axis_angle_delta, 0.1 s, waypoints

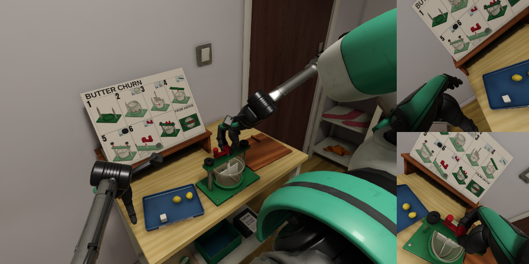R 466 -3 156, 3 5 -100, 100 -2 3, 12, tips 13 33 123, 24 62 126, 5 59 124, -10 43 56, -22 42 51. L 491 357 125, 0 0 -100, -100 -1 0, 96, tips 15 12 123, 21 -106 124, 4 -106 125, -13 -107 122, -28 -104 102. Base. Camera 16 407 601, 71 -47 -52, -59 -80 -8

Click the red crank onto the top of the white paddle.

right position: -0.1 0.1 0.1; gripper: 0.0; thumb: 0.5 2.5 -1.1; index: -0.3 -1.5 -0.6; middle: 0.1 -1.1 -0.5; ring: 0.0 0.0 0.0; little: 0.1 -0.1 0.0
left position: 0.0 0.1 -0.1; rotation: 0.08 0.32 -0.94 0.4
base: 0.0 0.0 0.0
